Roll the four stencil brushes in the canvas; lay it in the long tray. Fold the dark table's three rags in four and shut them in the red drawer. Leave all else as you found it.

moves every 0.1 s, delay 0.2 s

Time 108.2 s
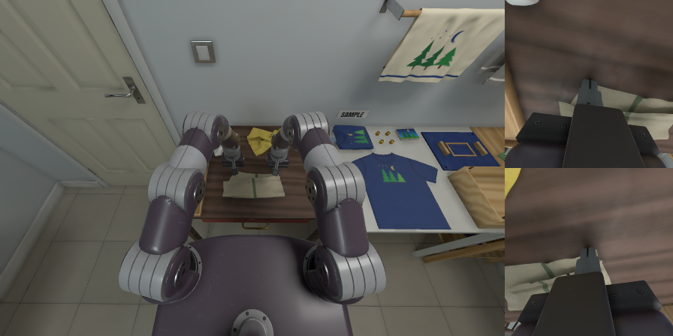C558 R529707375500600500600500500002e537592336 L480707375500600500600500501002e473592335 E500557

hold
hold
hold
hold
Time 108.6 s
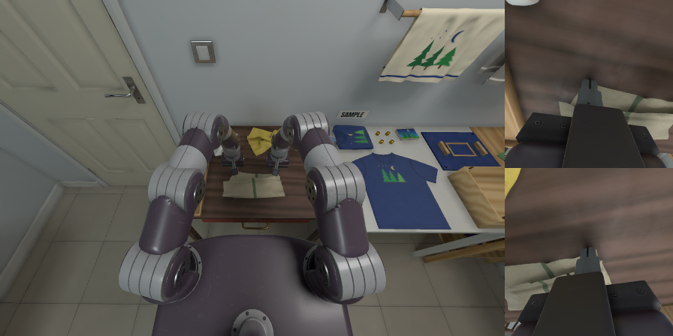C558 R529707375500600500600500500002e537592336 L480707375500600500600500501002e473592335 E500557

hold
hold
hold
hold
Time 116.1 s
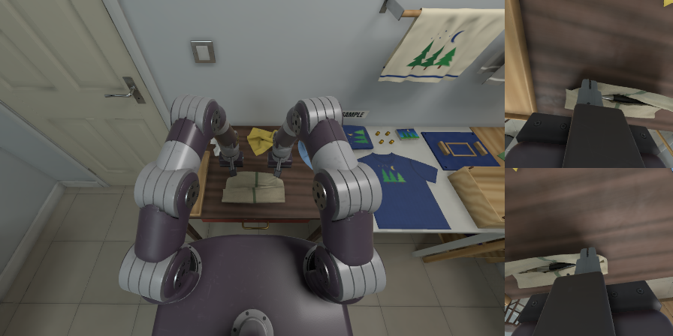C558 R529693365500600500600500500002e537575329 L481693365500600500600500501002e473575329 E500557

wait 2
R500498498 L500498498
R500497497
R500496496 L500497496
R500494495 L499496495
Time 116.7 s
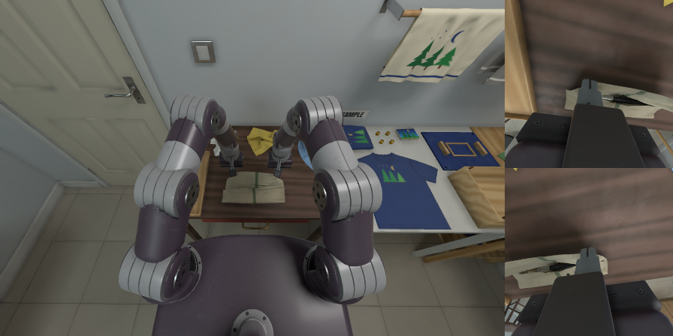C558 R529692365500600500600500500002e537575329 L481693365500600500600500501002e473575329 E500557

R500493494 L500496495
R499494494 L500496495
R499495496 L500496495
R500496497
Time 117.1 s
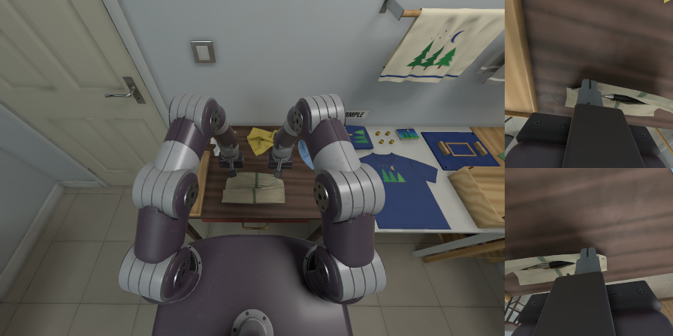C558 R530690363500600500600500500002e538573328 L481692363500600500600500501002e473574328 E500557

hold
R500499498
L500499499500499500500
R500499499
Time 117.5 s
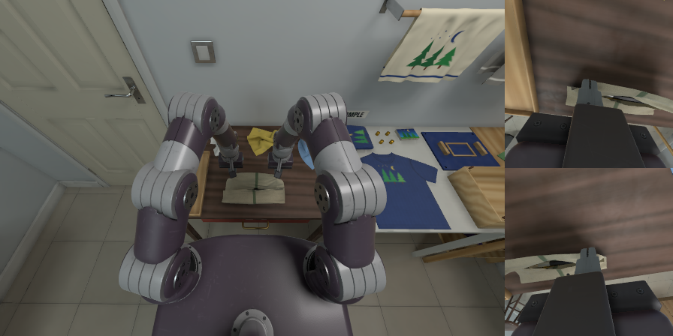C558 R529689363500600500600500500002e537572327 L481691362500600500600500501002e473573328 E500557

hold
hold
R500498496501500500500 L499498496501500500500
R500497493502500501500 L499496493502500500500
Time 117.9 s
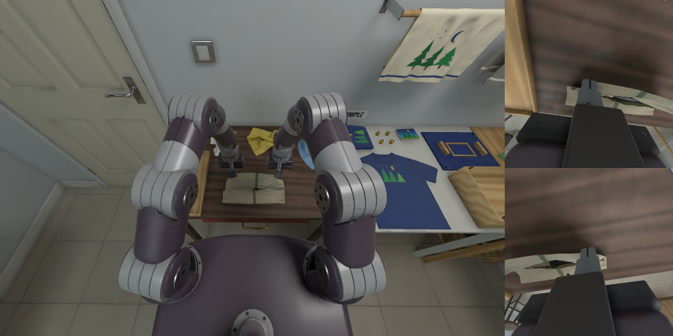C558 R529689362500600500600500500002e537572327 L481691362500600500600500502002e473573328 E500557

R501496488504500501500 L499494488504500499500
R501496484505500501500 L499493484505500499500
R501495483506500501500 L498493482506500498500
R501495482507500501500 L498493481506500498500
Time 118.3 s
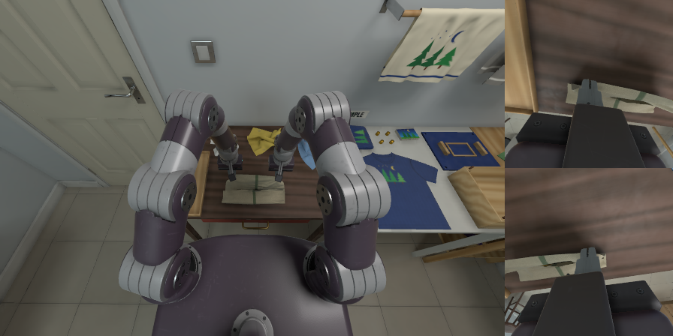C558 R530689359499600504600501501002e538569325 L480689359501600504600499502002e473570326 E500557

R501496482507500502500 L498495481506500498500
R500499481507500502500 L499497481507500498500
R500502481506500502500 L499500481507500498500
R499503480507500502500e497499496 L499503481507500498500
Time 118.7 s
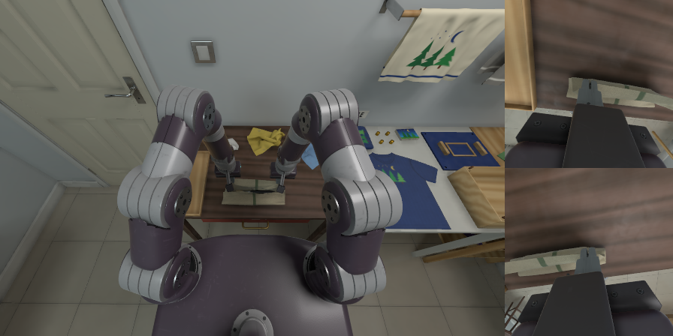C558 R530687352497599514600503501002e538565321 L480687352504599514600496501002e473565322 E500557

R499504481507500502500e497501497 L500505481507500498500
R500506481507500501500e497504499 L500506481507500498500
R500508482506500502500 L500508482506500498500
R500510483506500502500 L500510484506500497500
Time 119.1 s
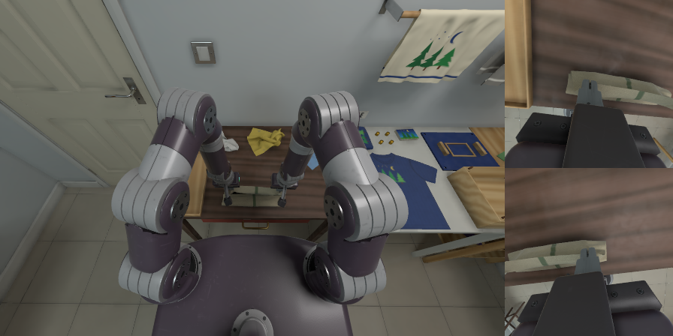C558 R530689345494597524600506501002e538564319 L480689344506597524600494501002e474564319 E500557

R499512484506500502500 L500512484505501497500
R499513485506500502500 L499513485505501498500
R499514486505499502500 L499514485505500498500
R500515487504500502500 L500515487505500498500
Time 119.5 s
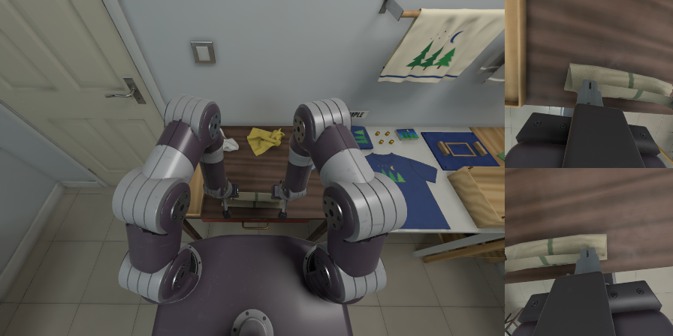C558 R531694338491594532600509502002e536569319 L480694338509594532600490500002e475569320 E500557

R500515488503500501500 L500515488
R500514489503500501500 L500514490503500499500
R500511492 L500512492
R500508494501500501500 L500508494501500499500
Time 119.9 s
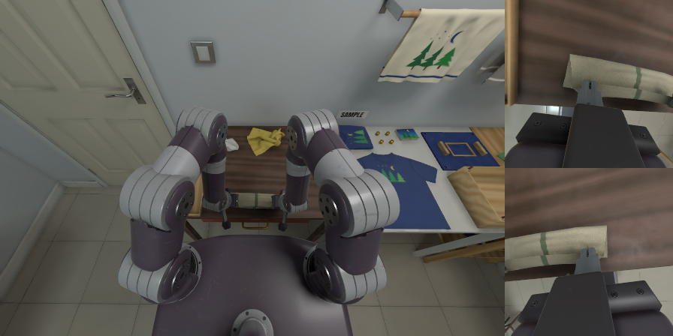C558 R531700333489592537599511503002e534577321 L480700333511592537599489499002e477577322 E500557

R500504497 L500503496
R500501498
hold
L500500499501500500500
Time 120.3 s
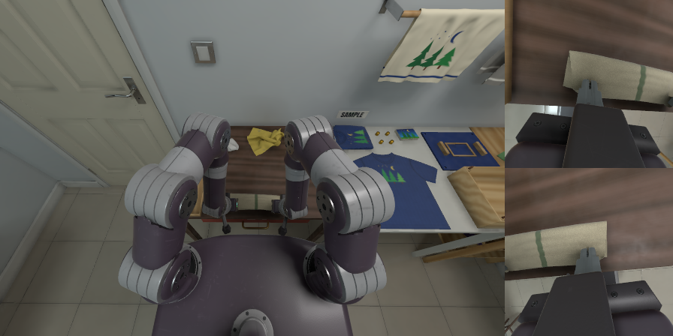C558 R531703331488591539599512503002e534582322 L480703331512592538599488499002e478583323 E500557

hold
hold
hold
R500501498 L500500499
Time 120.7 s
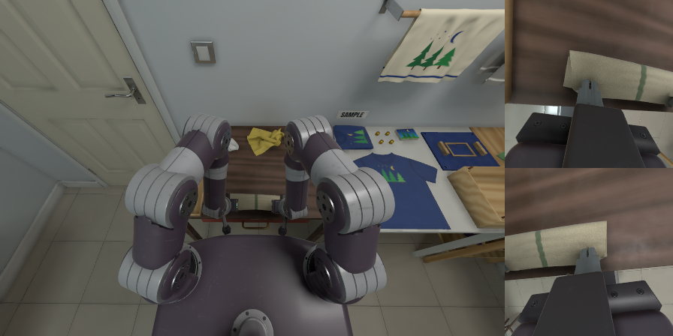C558 R531703331488592538599512503002e534582322 L480703331512591539599488499002e479583323 E500557

R500503497 L500502498
R500504496 L499505496
R500505495 L499506495
R500505495 L499505495
R500504496 L500503496
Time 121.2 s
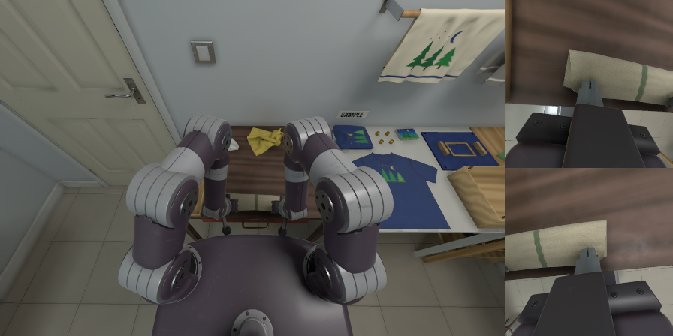C558 R531704331488592539599512503002e533584322 L480704330512591539599488499002e479585324 E500557

L500503498
hold
hold
R501500500
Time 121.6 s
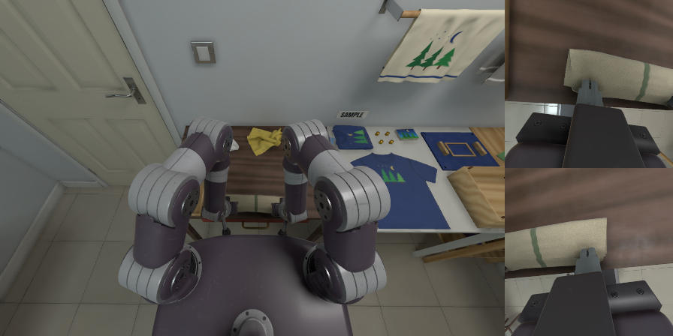C558 R531706329488591539599512503002e533586323 L480706329512591540599487499002e479586324 E500557

L499502500
R501500500500500500510 L499502499499500500510
R502500500500500500508 L499502499499500500508
R502500499500500499509 L498502499500500501515
R501499499 L498501499
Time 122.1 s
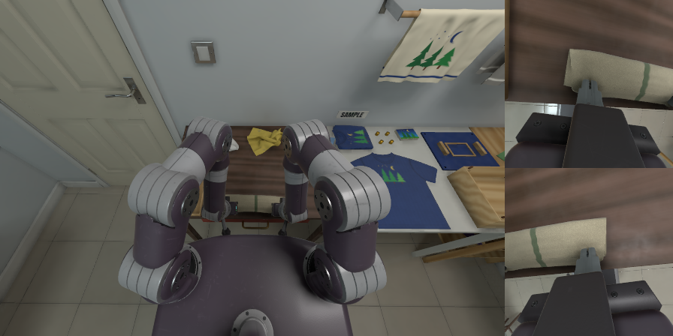C558 R531706329488591539599512503002e533586323 L480706329512591540599487498002e479586324 E500557

R501496498500500499508 L498498498499500501522
R501493497 L498495497
R503489495497500499504 L497489496497500501505
R505483494495499499500 L496482495495502502500
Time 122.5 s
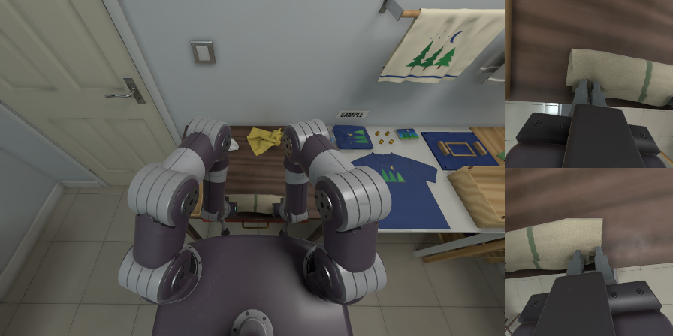C558 R532706329489592539599511503024e533585323 L479706328512591539599488499023e478586324 E500557

R508479498493498498500 L495479498494504503509
R511479502492498497500 L493479502493507504500
R514481506492497497504 L491481506492510505509
R516483509491496496500 L490483509492513506500
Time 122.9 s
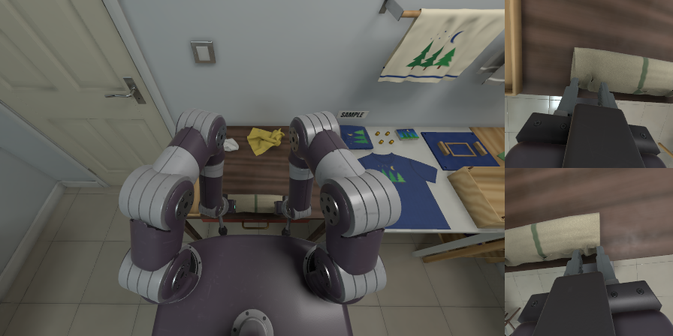C558 R534699328490594533599509504028e536577321 L478700327511594533599490496037e476577322 E500557

R518484510491495496500 L490484511492514506509
R518484511491495496500 L490484511492514506500
R519483511491496497504 L490484511492514506510
R518483511491496497500 L490484511492514505500
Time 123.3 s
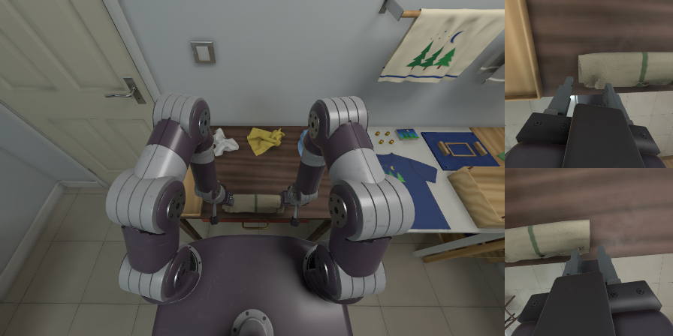C558 R539693330493597522600506507032e544566319 L474693330509597522598495483055e469566320 E500557

R515487509493496496500 L491487509493511505500
R508494505 L494494504
Re501498508
Re501498509
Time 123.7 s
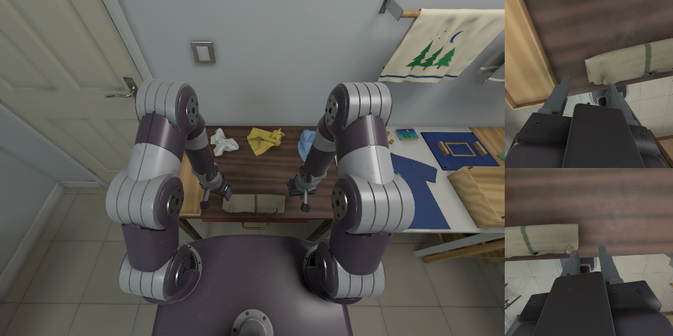C558 R547686336497600508599502514036e549560320 L470686335504600508593499462065e466560320 E500557

R502497500499500500500 L500497501500501500509
R506495503498499499500 L498495503498504501500
R511495505497497498500 L496497503498505502500
R512494505496497498500 L497499501
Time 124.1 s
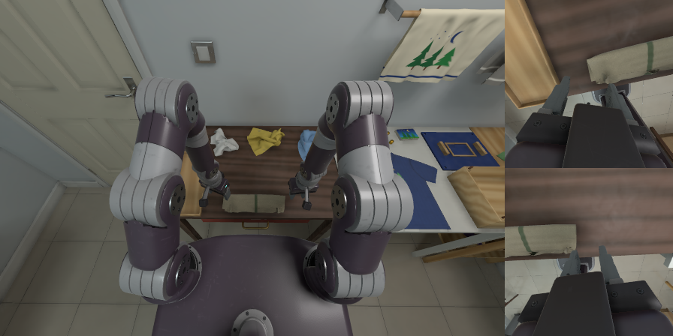C558 R548685336498600507599501515036e550559321 L469686336504600507592499461067e466559321 E500557

R507494502497498500500
R502496500498499501500
R500498500
hold
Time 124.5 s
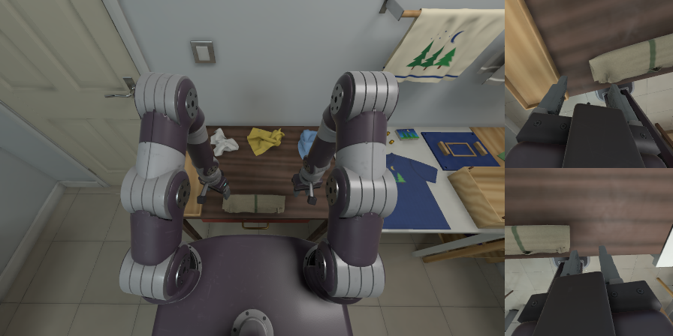C558 R551683338500600503598499518036e552557323 L468685336502600505590500457074e465558321 E500557

hold
hold
R498499500502500500500 L501500499501498500497
R496501498503501499497 L502501498503496499488
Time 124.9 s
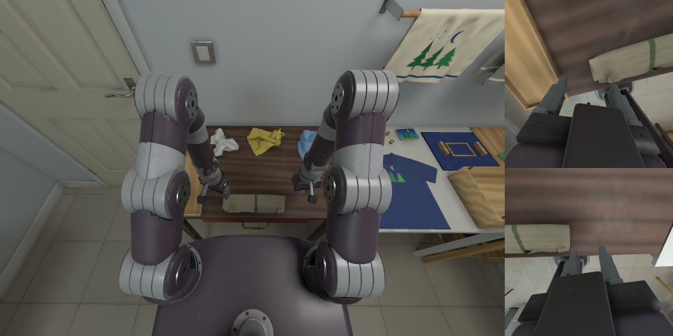C558 R552683338500600502598499518036e552557324 L468685336502600505590500457074e466558322 E500557

R493504496505502500500e499501502 L503503496505494498500e499506483
R490507493507502500500 L503505493506492498491
R489508492508502500500 L504506491506491497500
R488507493508502501500 L504506491506490497491
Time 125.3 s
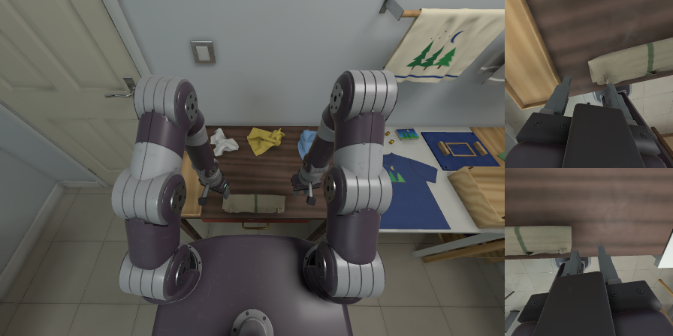C558 R550684338499600506599500517033e551557324 L469685336503600508592500461062e465559319 E500557

R487508493508502502500 L504507493506490497500
R488508493508502503496 L504507493506490497490
R488508493508502503500 L504506493506490496500
R487508492508502503500 L504506493507490496493
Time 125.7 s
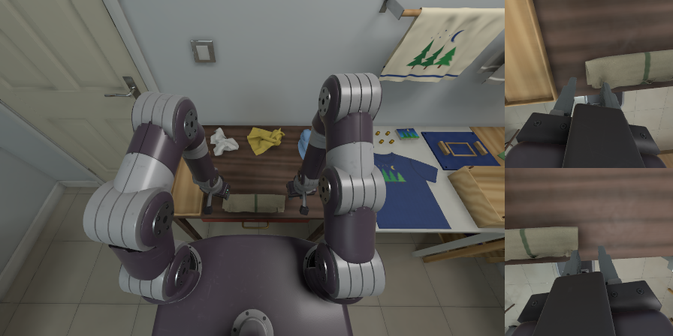C558 R546686336499599516599498514033e546560326 L471687334505598517596500473044e466562313 E500557

R485509491508503503500 L505507492507491496500
R485510489507503504495 L506509489506492496497
R486511487506503505500 L507510487505494496500
R485512485505503505500 L508512486505495495497
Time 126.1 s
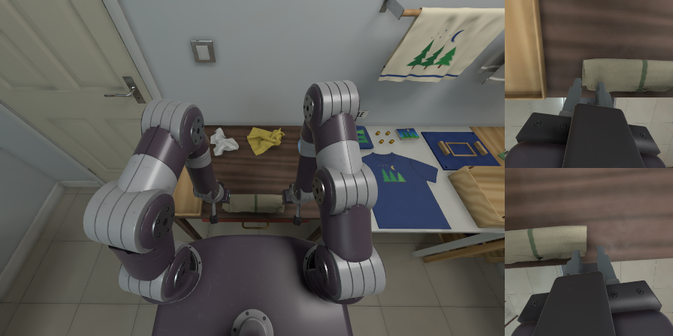C558 R540690332496596528599502510029e540567330 L473691331506596529599497489027e469566313 E500557

R485513485505503505500 L508512485504496495500
R486512486504503505497 L507511485504497495500
R489509489503502505500 L506509489503498496500
R493505492502502504500 L504506492502498498500
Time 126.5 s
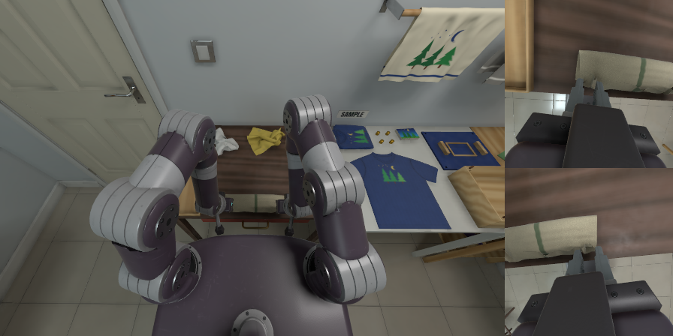C558 R534696326491593536600508506024e532579333 L476696326509593536600491497021e473573314 E500557

R497503495 L503503496501499499500
Re502495486 Le496499491
Re510482466 L500499499e495498491
Re508484472
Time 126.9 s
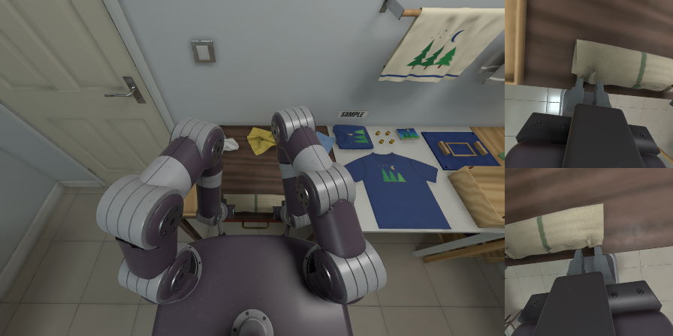C558 R531698323487591539599512503021e527586334 L478699323511591539599488499021e476578314 E500557

Re506488480
Re506489480
R500499500
hold
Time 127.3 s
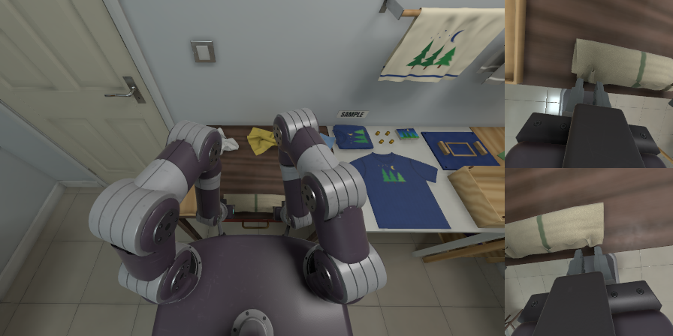C558 R531699323487591539599513503021e528585331 L478699323512591539599488499021e475577312 E500557

R499501499 L500501499
R499503500 L501503500
R499504501 L501504502
R500504502 L501504502
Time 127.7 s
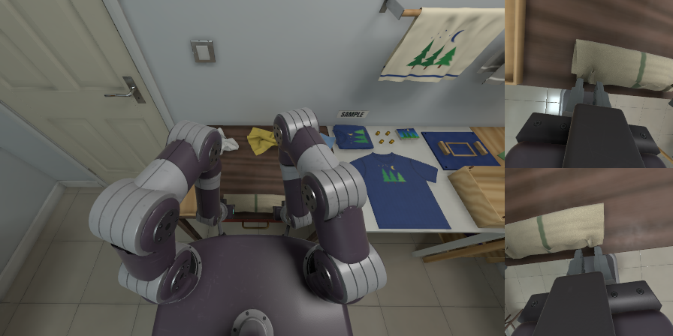C558 R531699323487591539599513503021e528585331 L478699323512591539599488499021e475578312 E500557

R500504502 L501505501
R499504502 L501505501
R499504501 L500505501
R499504501 L500504501
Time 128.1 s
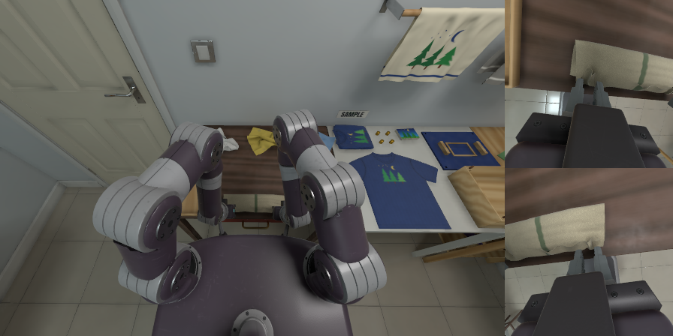C558 R531701324487591539599513503021e528586331 L478701324512591539599488499021e476580312 E500557

R499504501 L501504502
R499504502 L501505502
R500504501 L501505501
R500504501 L501504501
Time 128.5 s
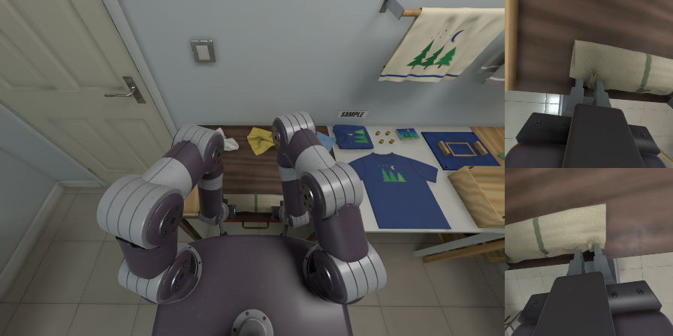C558 R530703325487591539599513503021e527588331 L479703325512591539599488499021e476582314 E500557

R500503501 L501502501
Re500500496 L500501500500500500497
L500500499500500500509
hold
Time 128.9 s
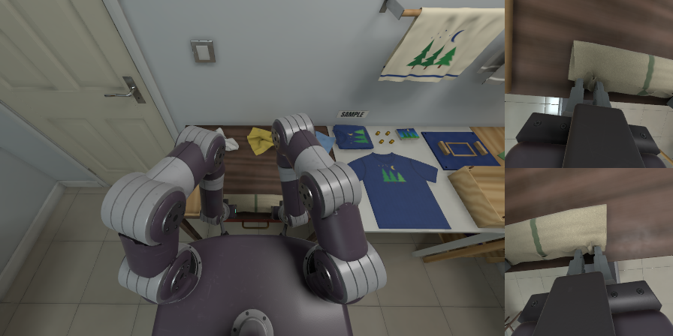C558 R530705326487591539599513503021e527590332 L479705325512591539599488499021e476584314 E500557

hold
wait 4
R500499499500500500479 L500499500500500500490
L500499500500500500490
L500499499500500500493
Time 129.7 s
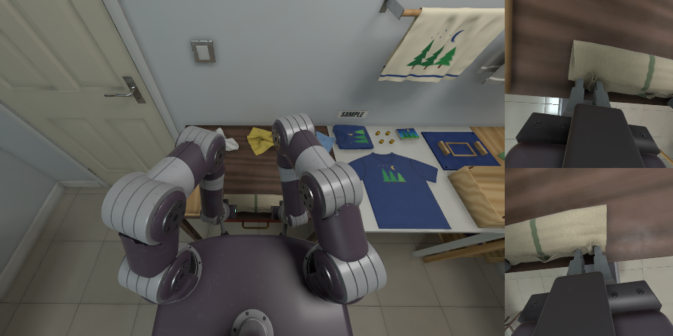C558 R530705326487591539599513503021e528590332 L479705325512591539599488499020e476584314 E500557

L500499499500500500495
hold
R500500499
hold
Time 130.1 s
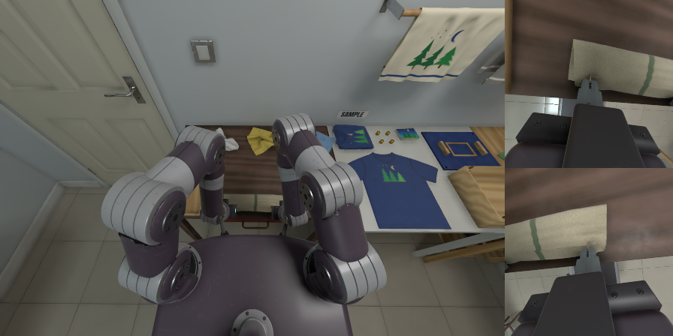C558 R530705326487591538599513503002e528589332 L479705325512591539599488499002e476584314 E500557

hold
hold
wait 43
R500497500 L500498499
R500495501500500499500 L500496500
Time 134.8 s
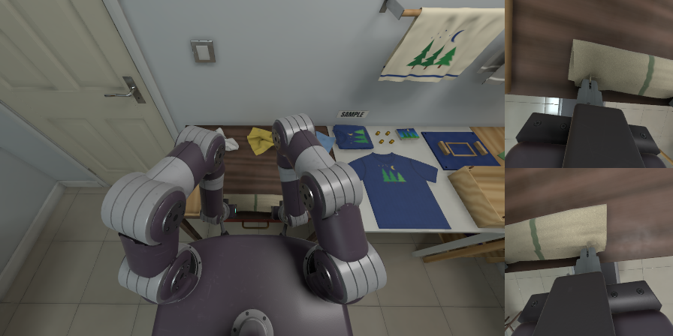C558 R530705326487591538599513503002e528590332 L479705326512591539599488499002e476584314 E500557

R500493502499500499500 L500492501499500500500
R500490502498500499500 L500489502498500501500
R500488503497500499500 L501487503498500501500
R500487504497500499500 L501487504497500501500
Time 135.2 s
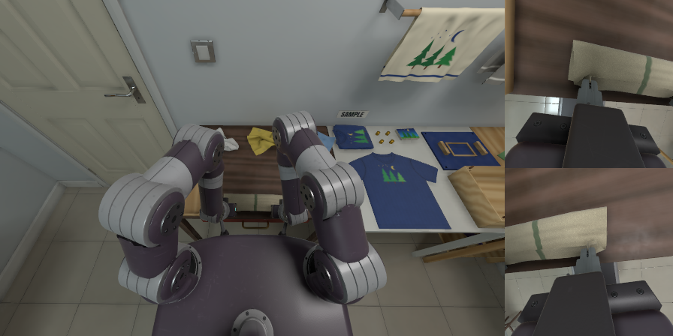C558 R530703327488592538599512503002e528587331 L479703326512592538599488499002e476582314 E500557

R500488504498500499500 L500487503497500501500
R500489504498500499500 L500488503498500501500
R500491502 L500491502499500501500
R500494501499500499500 L501494501499500501500
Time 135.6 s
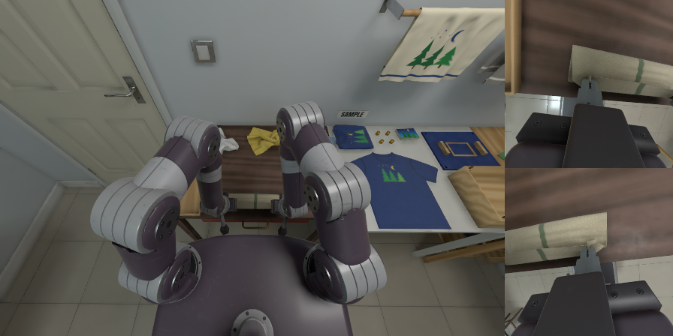C558 R530698328489593534599511503002e529579329 L479698328510593534599489499002e475575313 E500557

R500497500
hold
hold
hold
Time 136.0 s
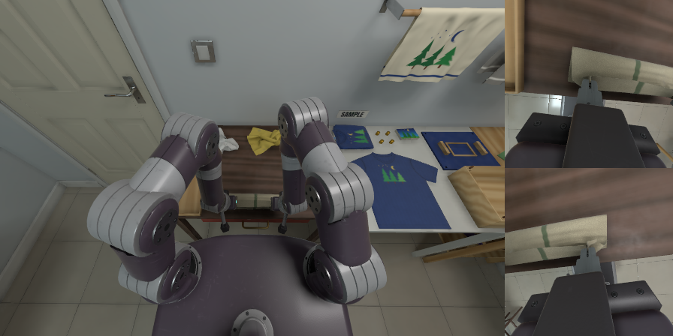C558 R530696329490594533600510503002e530575328 L479696328509594533600490499002e475572312 E500557

hold
hold
R500497503499500500500 L500497503499500500500
R500495506497500499500 L500494506497500501500
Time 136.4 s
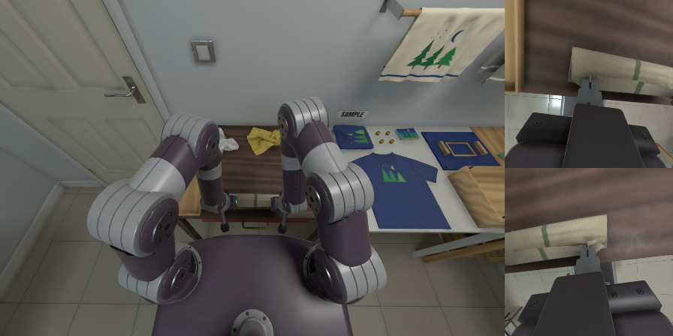C558 R530696329490594533600510503002e530575328 L479696328509594533600490499002e475572312 E500557

R501491511495500498500 L500491511495500502500
R501489515493500497500 L501489515493500503500
R501488519492500497500 L501488518492500503500
R501489519492501497500 L500489519492500503500
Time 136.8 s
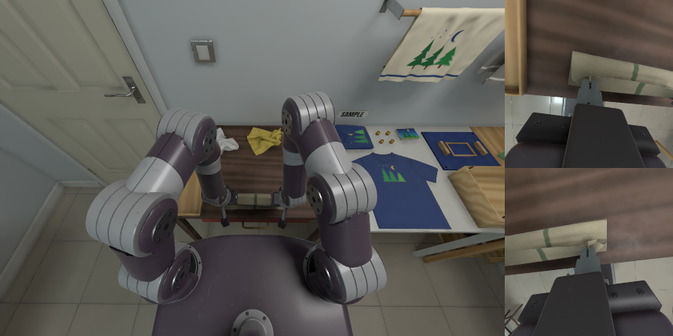C558 R530694333492596528600508502002e531571327 L479694332508596528600492500002e474570312 E500557

R501490521492501497500 L501491520492500503500
R501493521492500497500 L501494521492500503500
R501496519493500498500 L500497519494500502500
R499498515495500499500 L499498516495499502500
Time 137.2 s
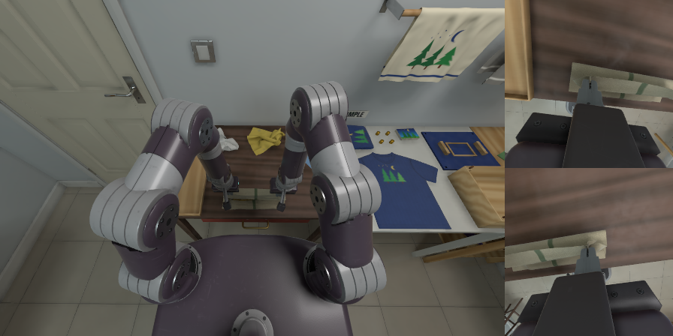C558 R530690341496599517600504501002e534564325 L480690340504599516600496501002e473565313 E500557

R499499513496500499500 L500499514496499502500
R501501515496500498500 L500502515496500502500
R503505519496500497500 L500506518496500502500
R502509521497501498500 L500509520496500501500
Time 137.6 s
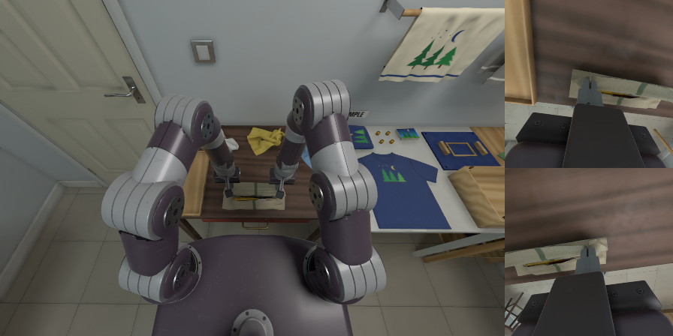C558 R530689348497600508600502501002e536564326 L479690347502600509600498502002e472566317 E500557

R501512521497501499500 L500512520497500501500
R500513519497500499500 L500513520498500501500
R500514518498500499500 L500514519498500501500
R501516517 L500516516
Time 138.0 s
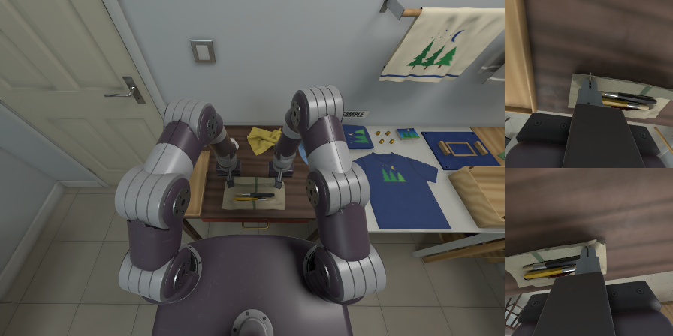C558 R530693356500600503600500501002e536570330 L479693355500600503600500502002e472573323 E500557

R501518516500500500500 L500518515500500500500
R501517516 L500518515500500500500
R501515517 L500515517
R501511519 L500511519
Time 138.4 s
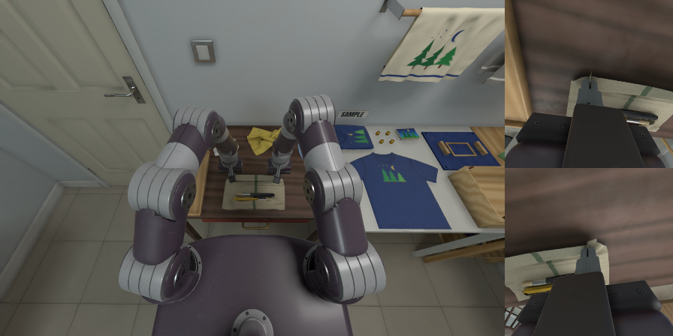C558 R530701364501600500600499501002e536579335 L479701363500600500600500502002e472582328 E500557

R500506521 L500506521
R500502522 L500503522
R501501522 L500501522
R501500519 L500500518
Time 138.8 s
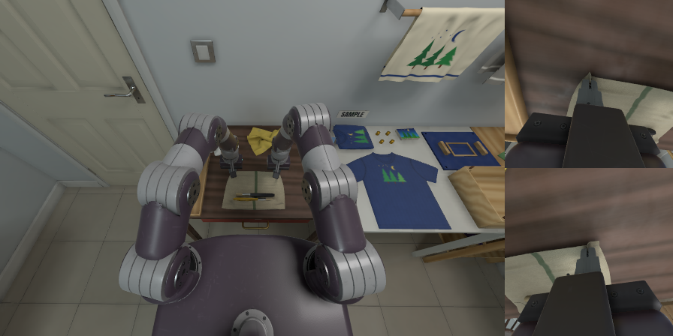C558 R530705371501600500600499501002e537586338 L479706370500600500600500501002e472590332 E500557

R501500513 L500499514
R500499507 L500499508
hold
hold
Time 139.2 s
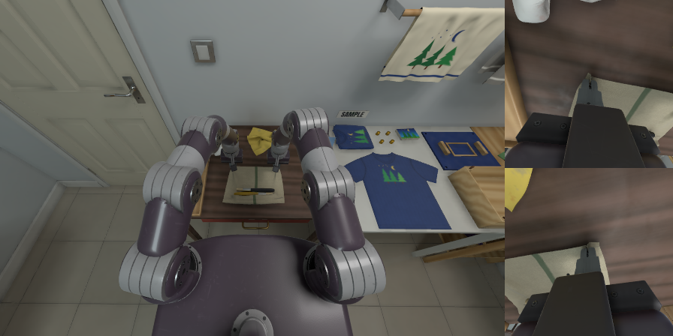C558 R530706379501600501600499501002e537591339 L479706379500600500600500501002e471595334 E500557

hold
hold
hold
hold
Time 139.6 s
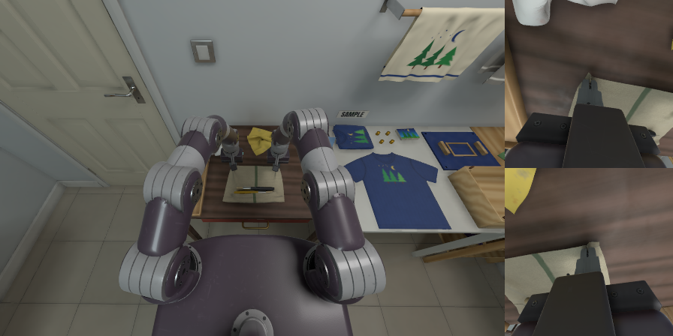C558 R530706380501600501600499501002e537591339 L479706379500600500600500501002e471595334 E500557

hold
hold
hold
hold
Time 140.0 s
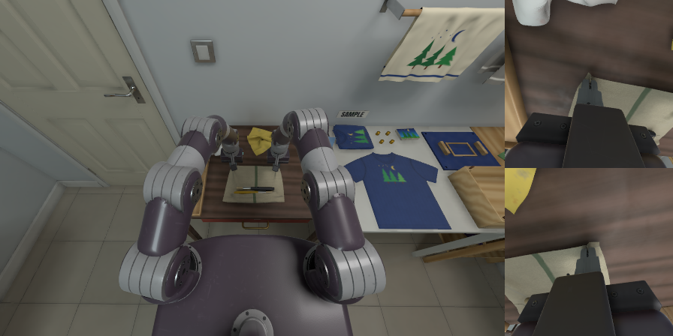C558 R530706380501600501600499501002e537591339 L479706379500600501600500501002e471595334 E500557

hold
hold
hold
hold
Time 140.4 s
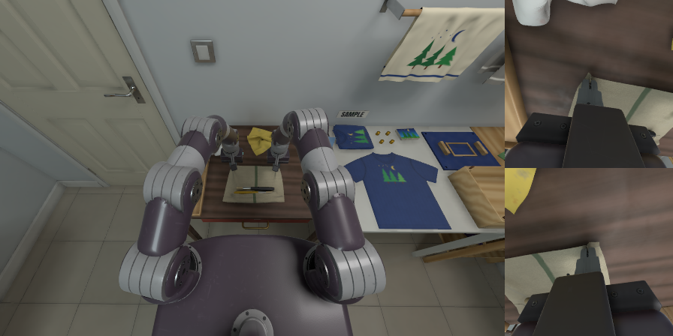C558 R530706380501600501600499501002e537591339 L479706379500600501600500501002e471595334 E500557

hold
hold
hold
hold
